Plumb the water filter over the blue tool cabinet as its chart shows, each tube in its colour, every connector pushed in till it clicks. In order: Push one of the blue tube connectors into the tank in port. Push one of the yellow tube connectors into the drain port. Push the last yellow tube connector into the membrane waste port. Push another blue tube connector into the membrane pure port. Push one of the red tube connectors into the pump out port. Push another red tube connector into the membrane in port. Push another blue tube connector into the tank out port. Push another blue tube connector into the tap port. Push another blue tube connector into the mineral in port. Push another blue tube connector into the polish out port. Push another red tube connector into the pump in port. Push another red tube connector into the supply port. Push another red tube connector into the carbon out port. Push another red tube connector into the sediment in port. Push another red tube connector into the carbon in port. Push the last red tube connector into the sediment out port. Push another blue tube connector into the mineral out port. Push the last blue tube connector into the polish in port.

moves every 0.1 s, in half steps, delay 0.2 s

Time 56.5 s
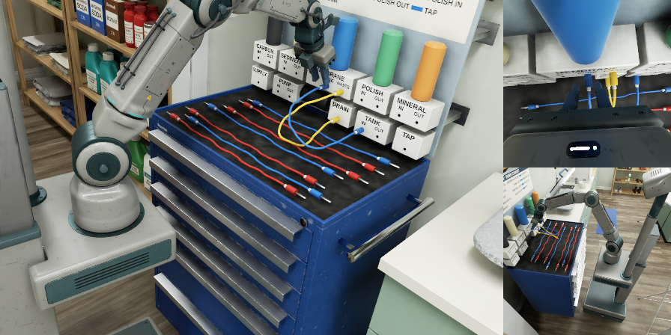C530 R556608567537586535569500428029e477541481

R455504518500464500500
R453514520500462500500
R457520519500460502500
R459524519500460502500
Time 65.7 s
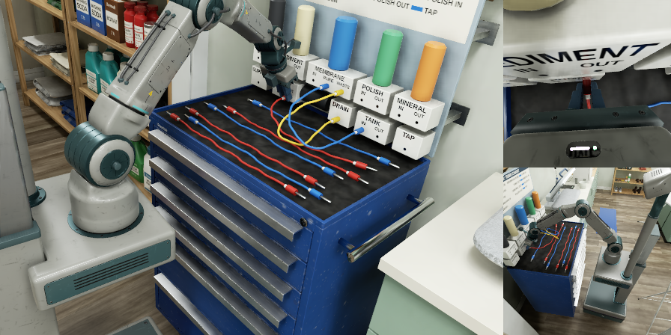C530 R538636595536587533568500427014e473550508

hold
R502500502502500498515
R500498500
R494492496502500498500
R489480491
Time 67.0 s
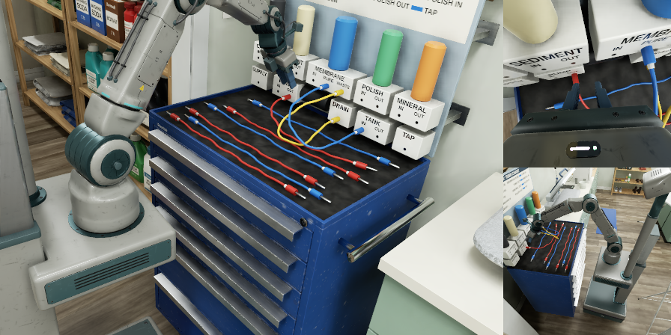C530 R539617581543586527553500415029e463539497

R546464418498536500500
R549482412500536500500
R549492410500536500500
R549500410500536500500
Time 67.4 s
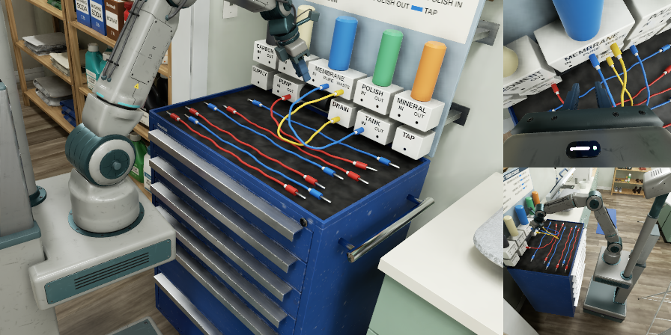C530 R549608561549586514526500404029e461536492

R551508410498536500500
R551516410498536500500
R551526412500536500500
R549534414500536500500
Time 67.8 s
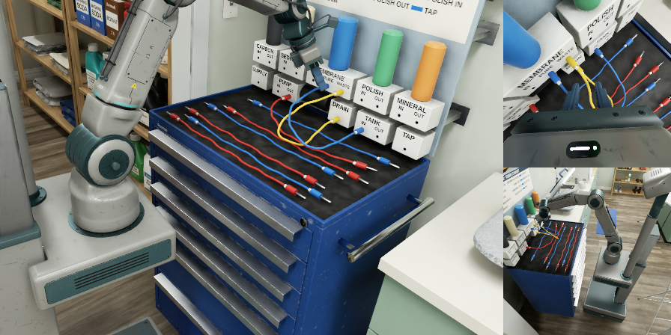C530 R560609542550586500501500400029e463536490

R550538416500536500500
R548542418500536500500
R546546420500536500500
R544550424500534500500
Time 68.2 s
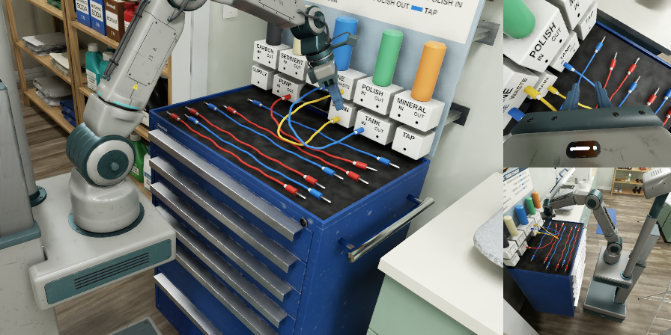C530 R569616527549587489478500403029e468539491

R541556431500532500500
R535558439500528500500
R527548456500522500500
R518532471500514500500
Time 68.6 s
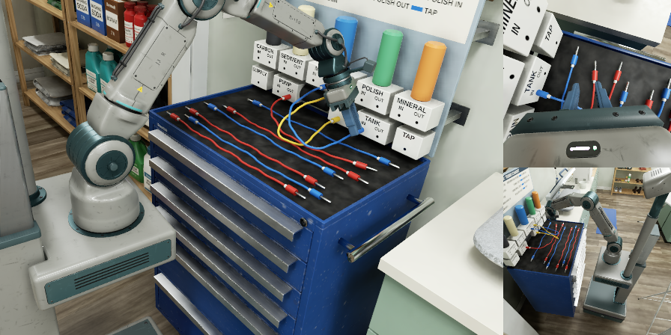C530 R578627511544587478455500411029e476544494

R507514487
hold
hold
hold
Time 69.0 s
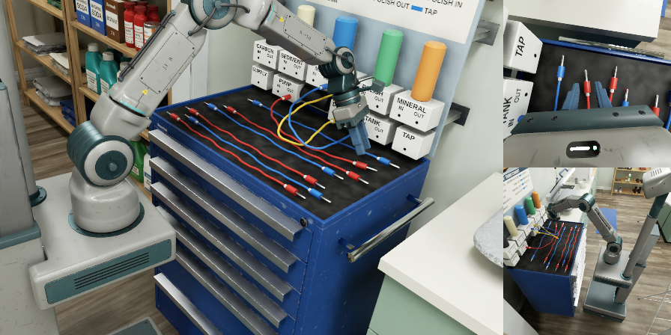C530 R581632506542587474447500415029e479547494

hold
R500500500
R500506500
R500516502
R500528502498502500500
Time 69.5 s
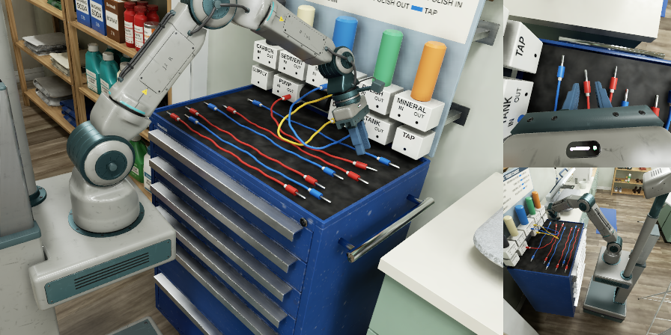C530 R581633506542587474447500415029e479547494

R500538502
R500542502
R500536500
R500526500
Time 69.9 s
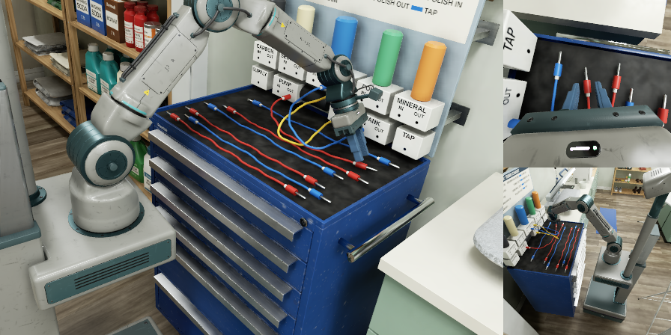C530 R581641506542587473447499415029e481550497

R500516500
R500508500
hold
hold
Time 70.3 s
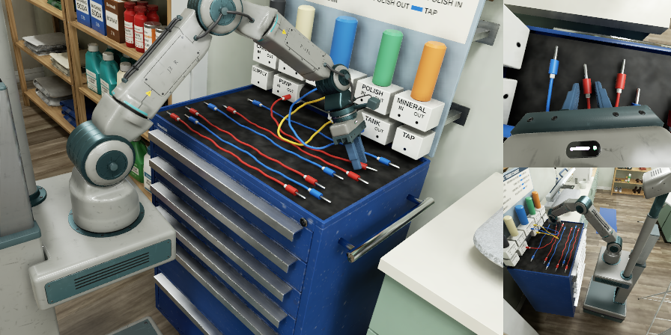C530 R581644506542587473447500415029e482551498

R500502500500500500471
hold
hold
hold
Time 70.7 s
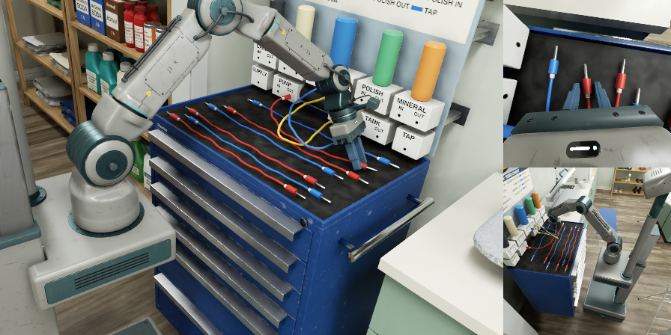C530 R581644507542586473447500415015e482551498

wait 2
R500494498
R496482498500498500500
R486460503500492500500
R470442506500486500500
R453428510500478500500
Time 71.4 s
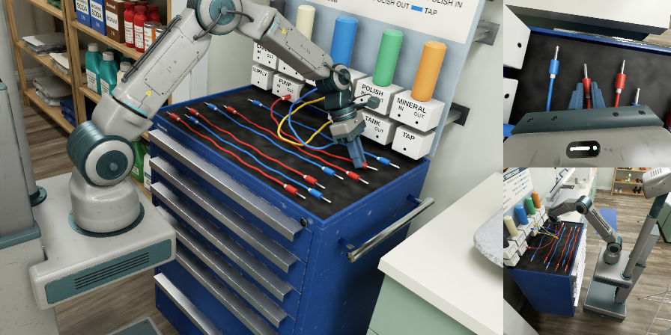C530 R580641506543586474448500415014e480549497

R437422513500470500500
R425424516500466502500
R419430516500466502500
R411444521500466502500
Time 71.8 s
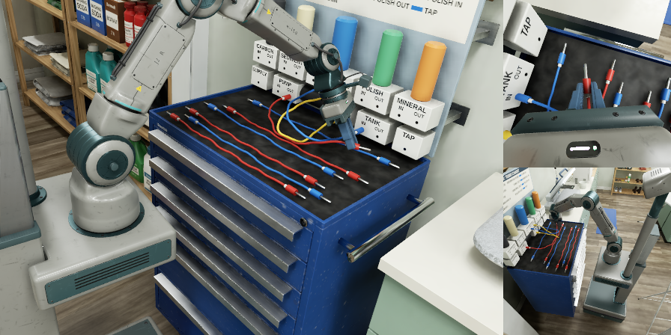C530 R569626509547586482464500407014e466537488

R403456522500464502500
R398466524500464500500
R396472526500464500500
R400476532500464502500
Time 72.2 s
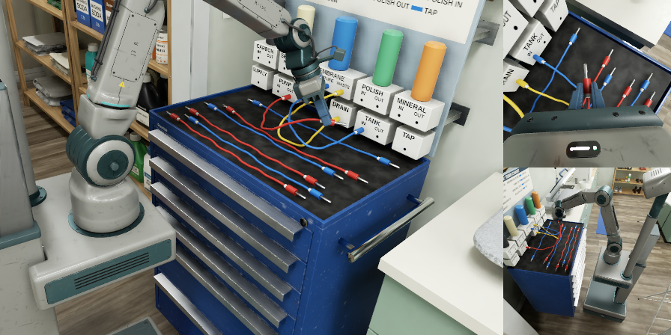C530 R550615513550587494489500401014e449528476

R409480541500464502500
R432484559500464502500
R458488575500466502500
R491494593500464502500
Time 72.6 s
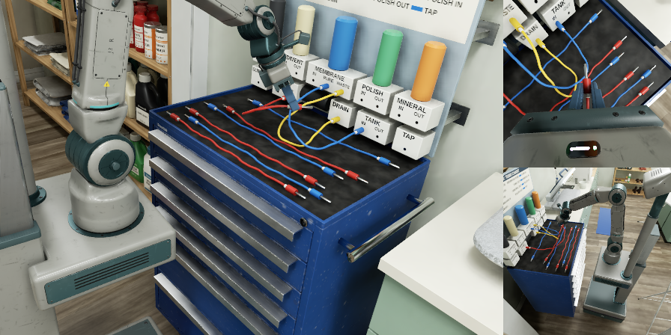C530 R529610523549587509518500402014e436525467

R514498601500464500500
R528498604500464500500
R530500604500464500500
R532508600502464500500
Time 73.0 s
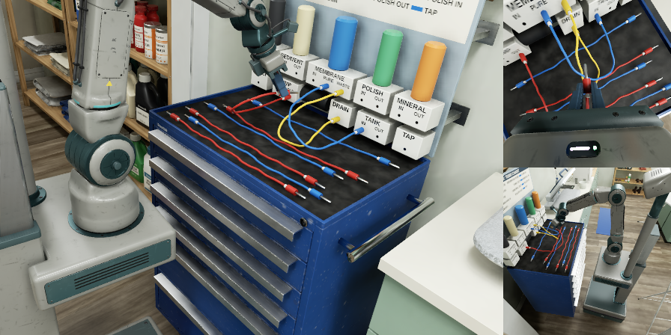C530 R529609540546587519540499408014e443527475

R532516596502466500500
R531522584502472500500
R529524566500480500500
R525518542500490500500
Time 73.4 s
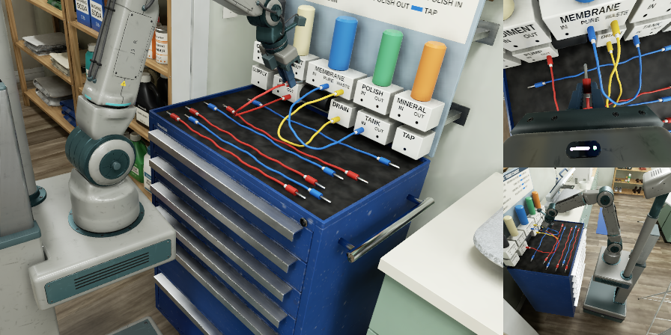C530 R537612563538587531563500422014e455532486

R518508523502496500500
R509502509
hold
R500500500500500500500
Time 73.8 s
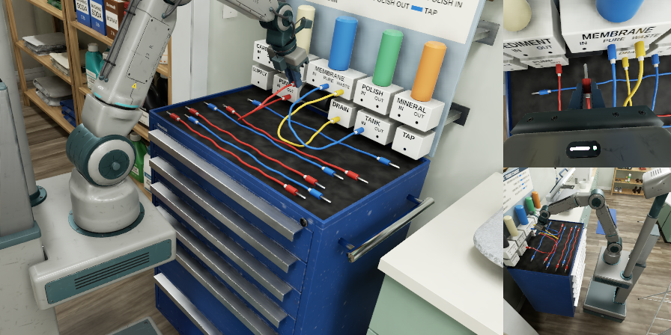C530 R541615569537587533567500426014e461535490

hold
R502498500
R513498509
R521498518
R524502520
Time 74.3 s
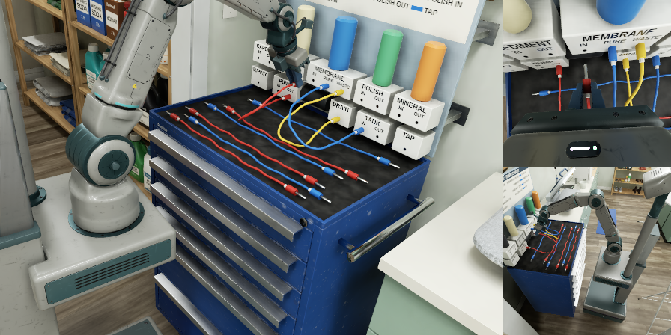C530 R542614570537587533567500426014e462536491

R519506517
R515508515
R517508515e521514508
R522502520
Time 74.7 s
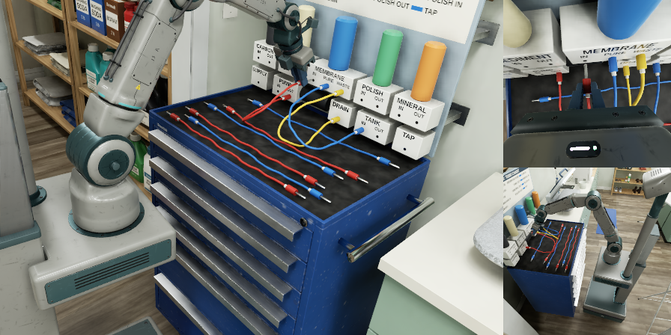C530 R546615574537587533567500426014e466539494

R530498528
R532500530
R530500530
R528500526
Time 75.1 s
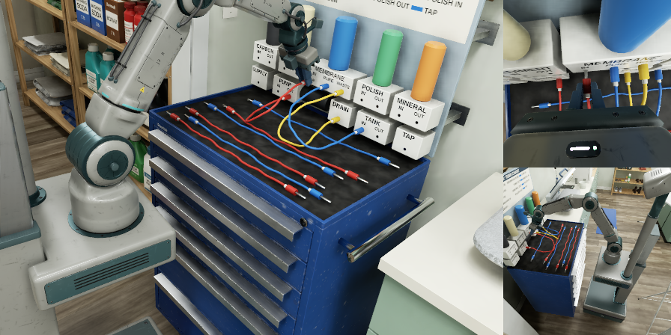C530 R550615577536588532567500426014e470543497

R515500515502500498500
R511500509
R506500506
R504500504
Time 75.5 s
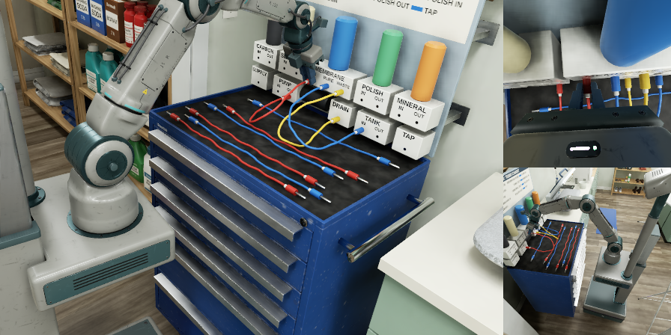C530 R552615579535588532567500426014e472544499

hold
hold
R502500502502500498515
R500498500
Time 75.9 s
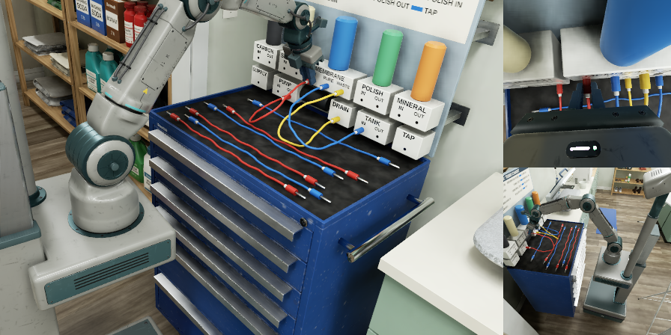C530 R552615579536588532567500426014e472544498

R496490496
R489478489
R488464479500504500500
R492460471500508500500
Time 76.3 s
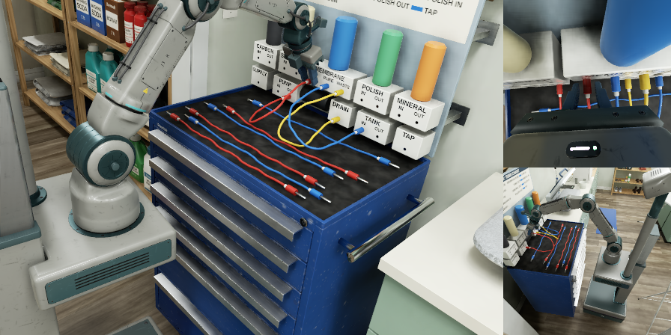C530 R551613578537587533567500426029e470542497

R505466460502518502500
R522480448502528502500
R538494441502536502500
R545500438502538502500
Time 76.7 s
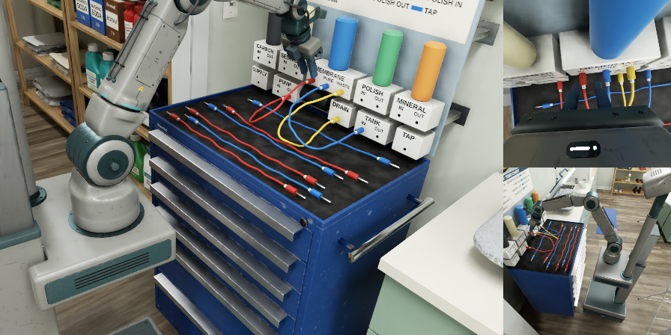C530 R551607572539587530560501420029e466539493

R547502438502540500500
R549502438502540500500
R548504440502540502500
R549506438502540502500
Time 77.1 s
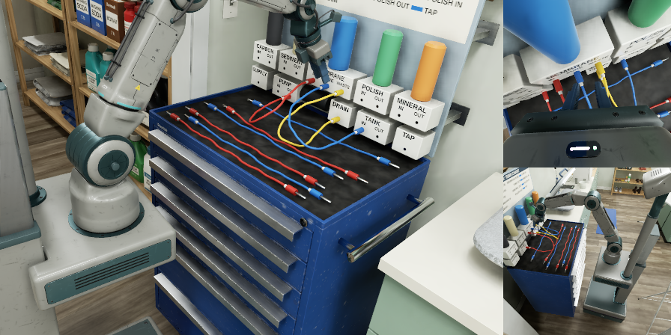C530 R561607557546587519532503405029e466539493

R548516440502540500500
R546524442502540498500
R544532446502542500500
R546536446502542500500
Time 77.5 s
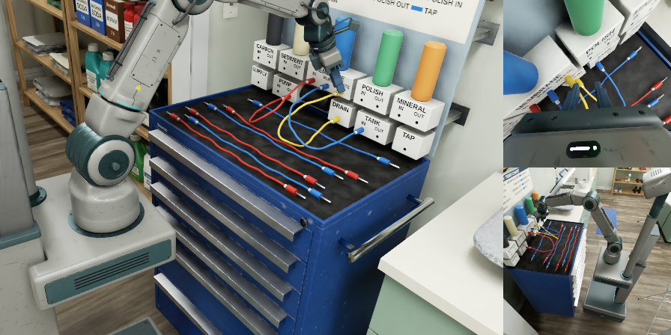C530 R571610545549587506504505400029e469541495

R546538446502540500500
R546538444502540498500
R546538444502540498500
R546540446502540498500
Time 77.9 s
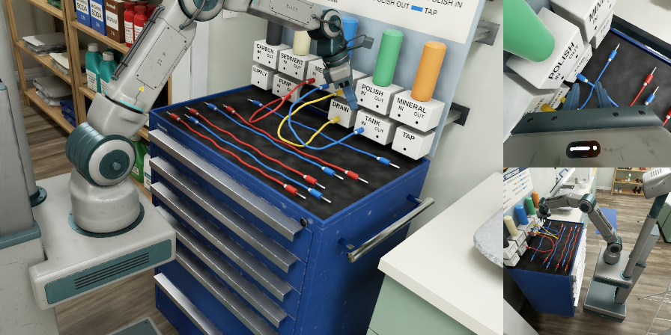C530 R581618533549587493474507404029e475546500

R546540446502540498500
R546538446502540498500
R546536448502538498500
R542534451502536498500
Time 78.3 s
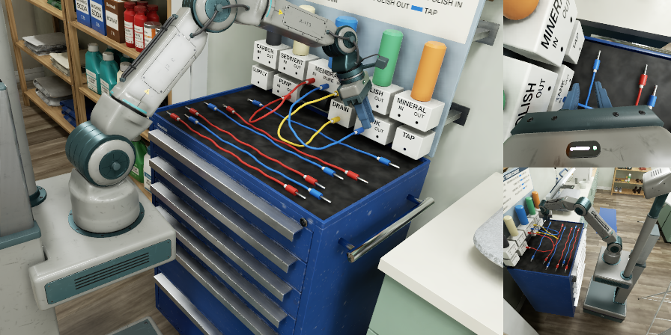C530 R589625523547586482450509414029e483554504

R533526463502526498500
R522516476502518500500
R509508489
hold
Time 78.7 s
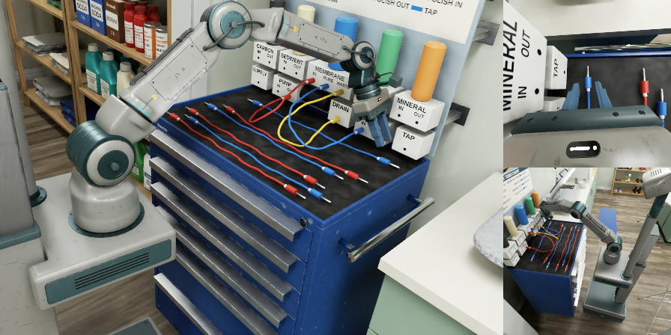C530 R597631514542586472431510428029e490562505

hold
hold
hold
hold
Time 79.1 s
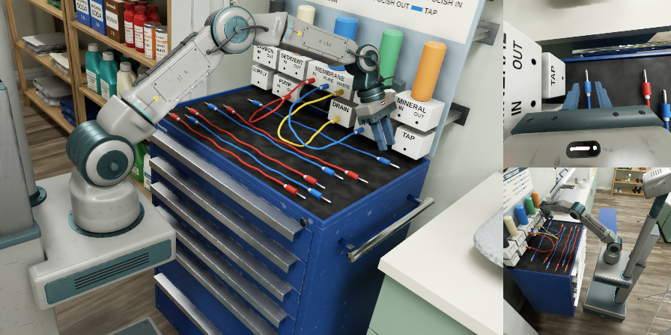C530 R598632513542586472431510429029e491563505

R500510500496496500500
R502522500494492502500
R502536502494492504500
R502542502496492504500
R500540502496494502500
R500532500
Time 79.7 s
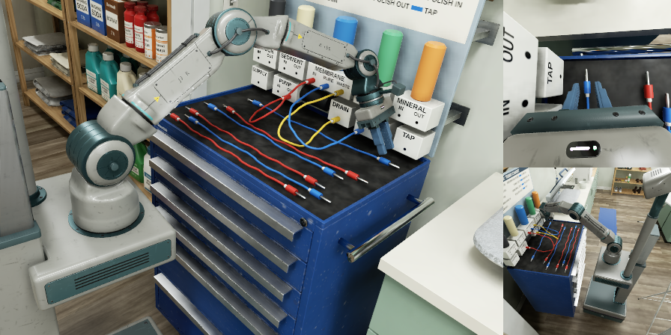C530 R598637513541586471434507425029e492565506

R500522500
R500514500
R500506500
hold
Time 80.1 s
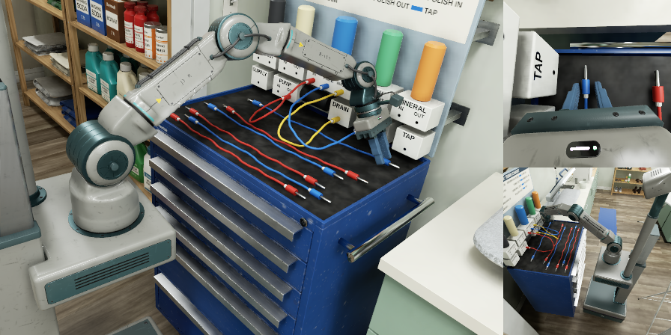C530 R598643513541586471435505424029e493567507

R500502500500500500471
hold
hold
hold
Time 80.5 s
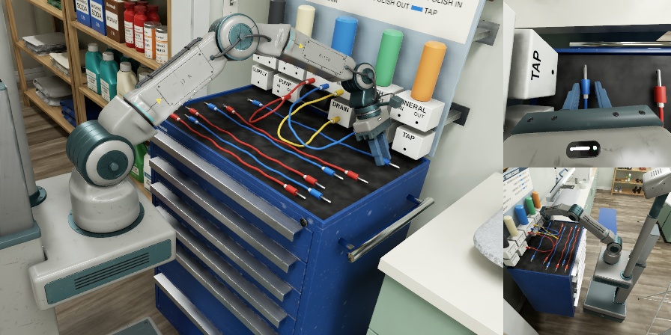C530 R598644513541586470435505424015e493567507

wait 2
R500494500
R500484500502498500500
R498472500500492500500
R494466500500484502500
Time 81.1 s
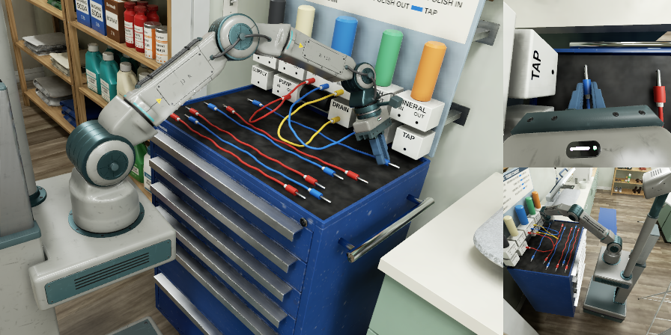C530 R598642513542586471436505423014e492567507

R490468501500474502500
R488474501500466500500
R486478501498462500500
R486478503498462500500
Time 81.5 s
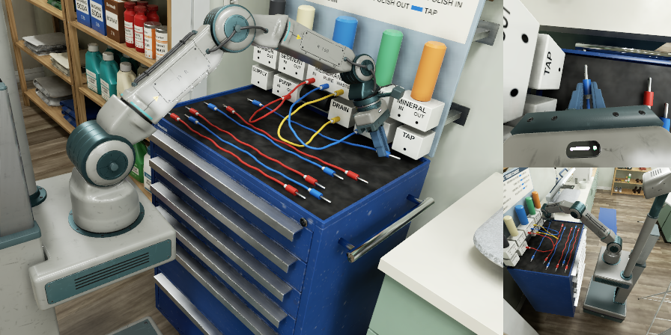C530 R596636514545586479450505414014e489559502

R486482503498462500500
R484488503500460502500
R480494506500460502500
R480496506500460500500
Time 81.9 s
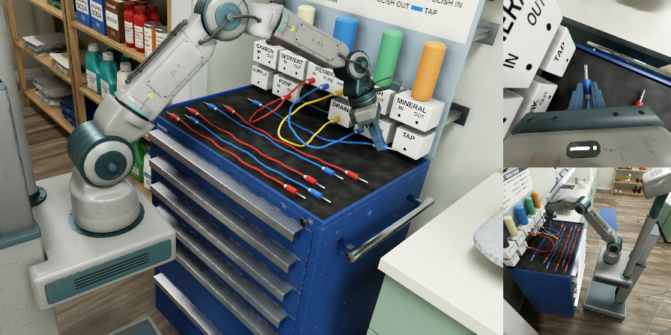C530 R593633514550586491476503403014e485552495

R479498508498460500500
R479498508498460500500
R481500508500460500500
R481500508500460500500
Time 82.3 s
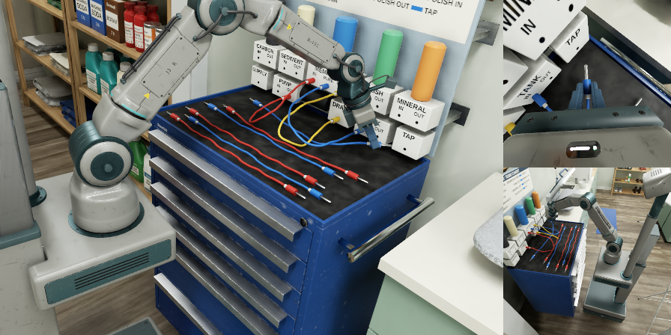C530 R588632516550586506509502400014e483546486

R481500508500460500500
R481500508498460500500
R481500508498460500500
R483504507500460500500
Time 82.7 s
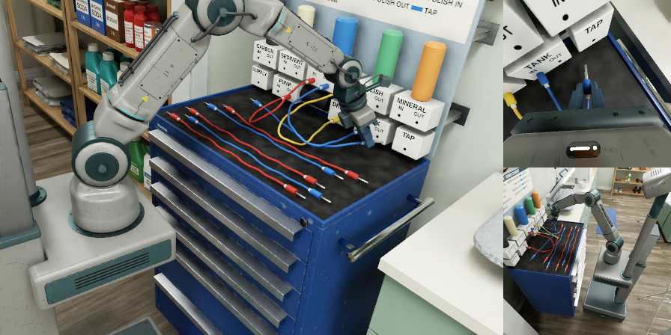C530 R584632518547586519537501407014e483544477

R485506507500462500500
R487508507500462500500
R495510512500468500500
R505508516500476500500
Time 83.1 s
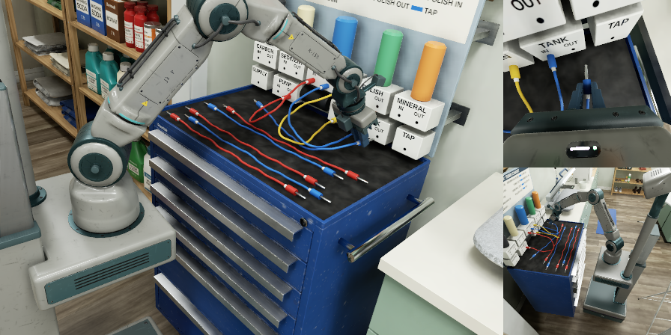C530 R581633519541586530558501419014e486544468

R511506517
R509506513500496500500
R507502508
hold
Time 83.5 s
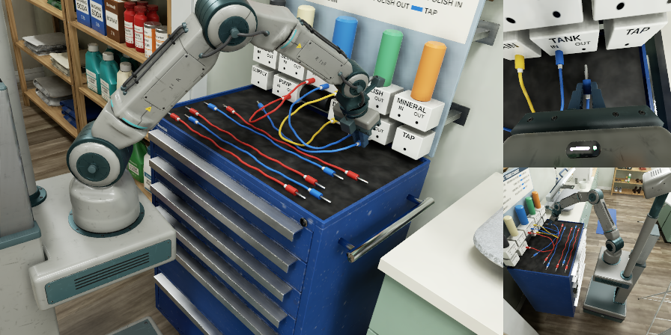C530 R583635522537586534567501426014e490548466

hold
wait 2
R511498511498498500500
R522500522
R526504524
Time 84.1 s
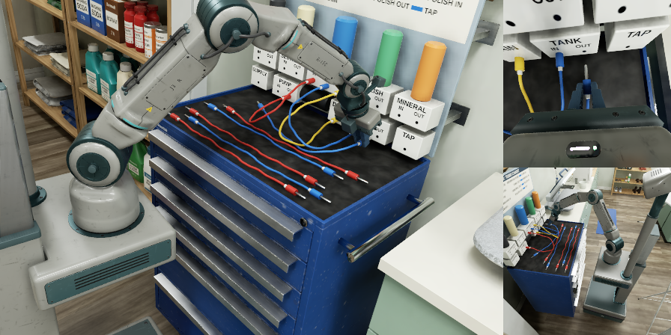C530 R584635523537586534567500426014e491548467

R519506517
R515504515e516516505
R517506515
R523504518
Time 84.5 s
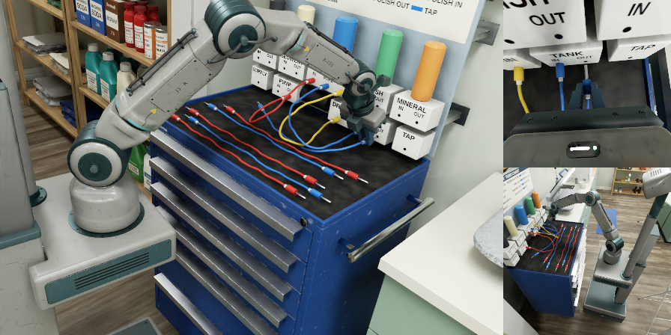C530 R588636527537587534568500426014e495552469

R528498528
R530498530
R532500530
R526500526502500496500
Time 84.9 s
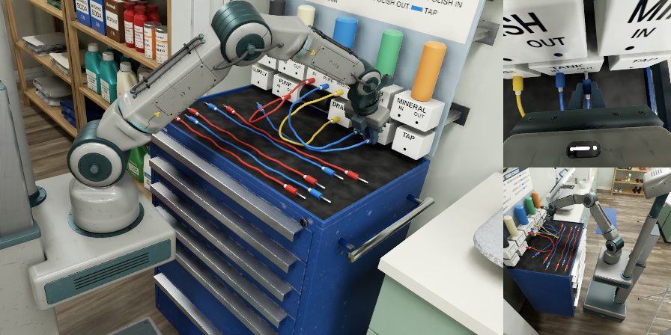C530 R592636531536587533568500426014e499557473

hold
R509498511
R505498508
R502498506
